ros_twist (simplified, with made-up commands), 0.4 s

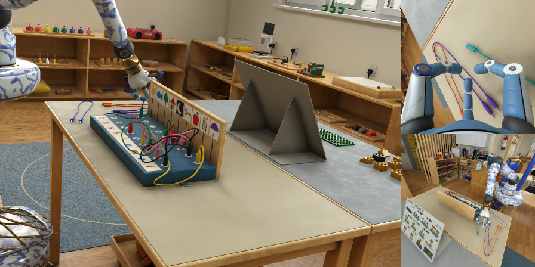R 557 -257 805, 60 0 -80, -80 -1 -60, 26, tips 0 -21 132, 18 10 133, -18 11 133. Base. Camera -654 -1544 1244, 73 61 -30, 66 -74 12

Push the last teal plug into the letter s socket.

twist: {linear: {x: 0.029, y: -0.026, z: -0.033}, angular: {x: 0.00, y: 0.00, z: 0.06}}
gripper: {position: 0.026}
thumb: {thumb_x: 0.000, thumb_y: 0.000, thumb_z: 0.000}
index: {index_x: 0.000, index_y: 0.000, index_z: 0.000}
middle: {middle_x: 0.000, middle_y: 0.000, middle_z: 0.000}
cmd_vel: {linear: {x: 0.000, y: 0.000}, angular: {z: 0.000}}
